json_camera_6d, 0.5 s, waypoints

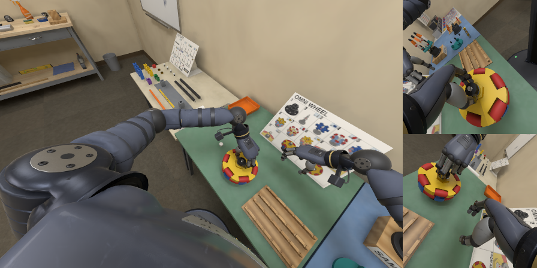R 389 130 573, 0 58 81, -57 -66 48, 62, tips 15 8 124, 24 85 125, 6 85 125, -10 40 66, -21 40 60. L 184 122 612, 0 59 81, -59 -65 47, 30, tips 16 -26 124, 23 -71 125, 6 -71 125, -10 -40 59, -21 -40 53. Base. Camera 1520, 0 -58 -81
{"right": {"position": [0.389, 0.130, 0.573], "rotation": [-0.820, 0.467, -0.332, -0.573, -0.665, 0.479], "gripper": 0.062, "thumb": [0.015, 0.008, 0.124], "index": [0.024, 0.085, 0.125], "middle": [0.006, 0.085, 0.125], "ring": [-0.010, 0.040, 0.066], "little": [-0.021, 0.040, 0.060]}, "left": {"position": [0.184, 0.122, 0.612], "rotation": [-0.806, 0.481, -0.345, -0.591, -0.653, 0.474], "gripper": 0.030, "thumb": [0.016, -0.026, 0.124], "index": [0.023, -0.071, 0.125], "middle": [0.006, -0.071, 0.125], "ring": [-0.010, -0.040, 0.059], "little": [-0.021, -0.040, 0.053]}, "base": [0.000, 0.000, 0.000]}

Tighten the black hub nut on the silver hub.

{"right": {"position": [0.390, 0.130, 0.572], "rotation": [-0.820, 0.467, -0.332, -0.573, -0.665, 0.478], "gripper": 0.062, "thumb": [0.015, 0.008, 0.124], "index": [0.024, 0.085, 0.125], "middle": [0.006, 0.086, 0.125], "ring": [-0.010, 0.040, 0.066], "little": [-0.021, 0.040, 0.059]}, "left": {"position": [0.185, 0.124, 0.609], "rotation": [-1.000, 0.005, 0.003, -0.002, -0.806, 0.593], "gripper": 0.015, "thumb": [0.016, -0.029, 0.123], "index": [0.023, -0.069, 0.125], "middle": [0.006, -0.068, 0.124], "ring": [-0.010, -0.042, 0.056], "little": [-0.021, -0.041, 0.051]}, "base": [0.000, 0.000, 0.000]}
